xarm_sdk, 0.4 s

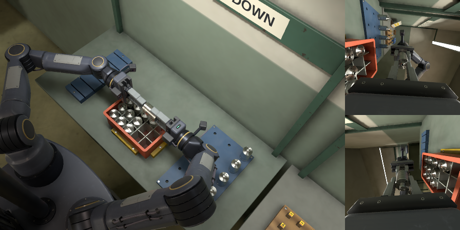R 437 -68 198, 0 100 0, 0 0 -100, 35. L 436 -9 199, 0 -100 0, 0 0 100, 21. Base. Camera 79 -458 1138, 37 32 -87, 69 -72 3
right.set_servo_cartesian([436.7, -68.2, 198.4, -89.9, -0.2, 0.3])
right.set_gripper_position(270)
left.set_servo_cartesian([436.1, -8.5, 199.1, 89.7, 0.0, -0.3])
left.set_gripper_position(166)
base.move(0.0, 0.0, 0.0)

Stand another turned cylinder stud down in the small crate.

right.set_servo_cartesian([436.4, -68.1, 198.7, -90.0, -0.2, 0.2])
right.set_gripper_position(0)
left.set_servo_cartesian([436.1, -12.9, 199.1, 89.7, 0.0, -0.2])
base.move(0.0, 0.1, 0.0)
